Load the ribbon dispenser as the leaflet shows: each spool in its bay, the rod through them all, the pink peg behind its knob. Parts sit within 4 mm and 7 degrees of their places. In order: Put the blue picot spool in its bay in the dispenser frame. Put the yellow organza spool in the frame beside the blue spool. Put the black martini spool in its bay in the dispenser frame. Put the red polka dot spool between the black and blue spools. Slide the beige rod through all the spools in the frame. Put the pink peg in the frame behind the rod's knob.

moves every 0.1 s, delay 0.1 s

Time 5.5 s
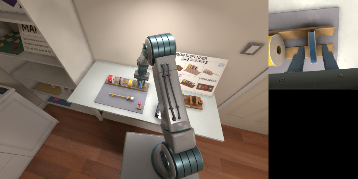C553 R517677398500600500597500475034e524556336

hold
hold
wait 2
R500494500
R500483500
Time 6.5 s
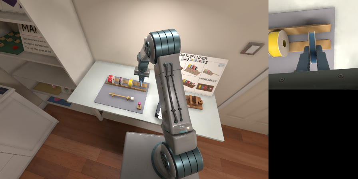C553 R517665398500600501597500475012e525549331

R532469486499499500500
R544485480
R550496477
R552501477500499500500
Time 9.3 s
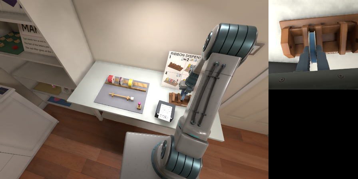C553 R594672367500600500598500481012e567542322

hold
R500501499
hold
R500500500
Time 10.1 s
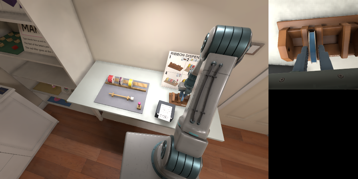C553 R594675367500600500598500482018e567544324

R500494500
R500484500
R499472500
R496463501
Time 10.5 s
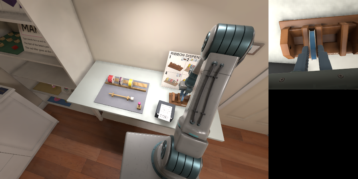C553 R594669367500600500598500482018e565540321

R486465505500501500500
R471477510
R459491515
R453498517500501500500
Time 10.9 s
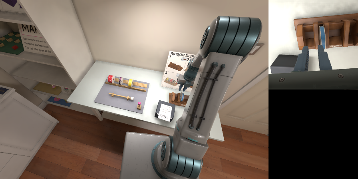C553 R583658371500600500598500481018e557535317

R450501517
R449502517500501500500
R450503518
R450502518500501501500
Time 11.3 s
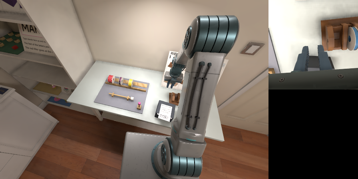C553 R565659377501600500598499480018e549536319

R450502518
R450502517500501500500
R450502518500501500500
R449502518
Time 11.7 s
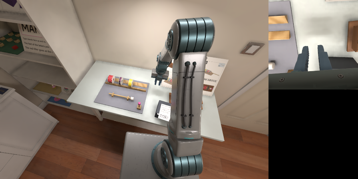C553 R543660384501600500598499479018e539538322

R450502517500501501500
R450502517
R450502518500501500500
R450502518
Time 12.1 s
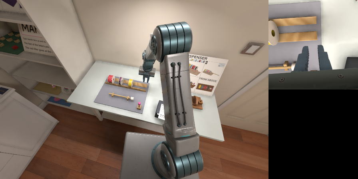C553 R522661392500600499597500477018e528543326

R451502517501501500500
R452502516
R458502514500501501500
R469501511
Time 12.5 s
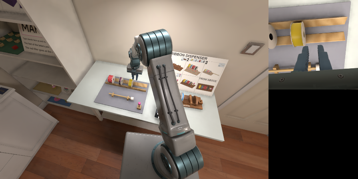C553 R501662399501600500597499476018e518550329

R482500507
R493500503501500500500
hold
hold
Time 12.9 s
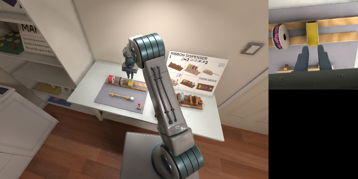C553 R495662401500600500597500475018e513553331

hold
R501507502500500500532
R501515505
R501523506
R501526505
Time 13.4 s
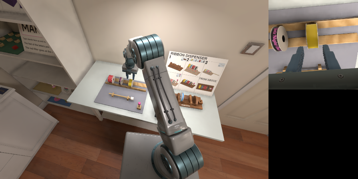C553 R495665402500600500597500475050e513555333

R501524502
R501519501
R501510500
hold
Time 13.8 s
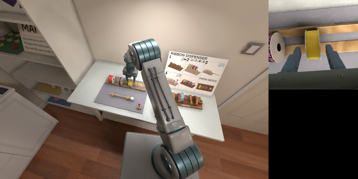C553 R495675403500600500597500475050e512561336

hold
hold
hold
R500500500500500500460
R500500500500500500460
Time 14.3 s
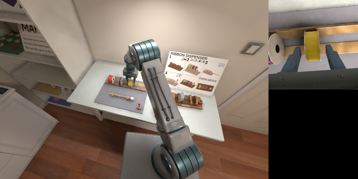C553 R495676403500600500597500475050e512562337

R500500500500500500460
R500500499500500500490
R500494499500500500490
R500483499500500500490
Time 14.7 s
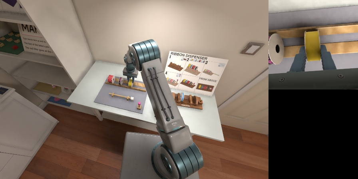C553 R495675403500600500597500475028e512561336

R501468500
R502455500
R509452496
R522459490
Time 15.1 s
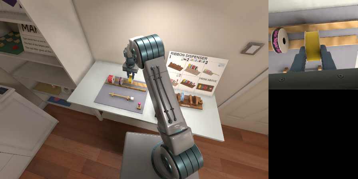C553 R497658403500600500597500475028e515552330

R536473485499499500500
R545487481
R550497478500499500500
R552500477500499500500
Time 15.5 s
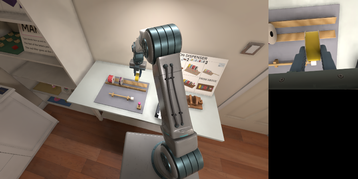C553 R514651395500600500597500477028e524542324

R552500477
R551501478500499500500
R551501478
R552501477499499499500
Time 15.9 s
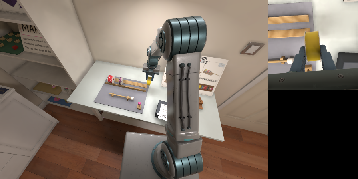C553 R536652386500600500598500478028e535536318

R552501477499499499500
R551501478500499500500
R551500478500499500500
R552500477500499500500e518494491
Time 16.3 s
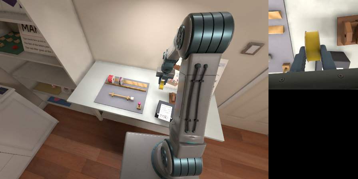C553 R555652377500600500598500479028e542533315

R551500478500499499500e518496492
R550500478500499499500e520497493
R544501481
R534501485500499500500
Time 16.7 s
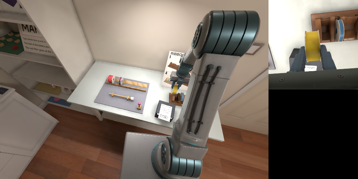C553 R576652368500600500598500481028e551531311

R520500491
R509499496
hold
hold
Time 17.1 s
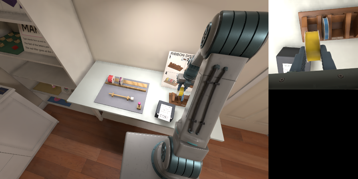C553 R584652365500600500598500482028e555531310

hold
R501508506
R503517511
R503527510499500500500
R502532505
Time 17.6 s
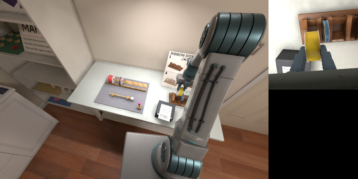C553 R585657368500600500598500482028e557535316

R500531502
R499526501
R499521500
R499518500
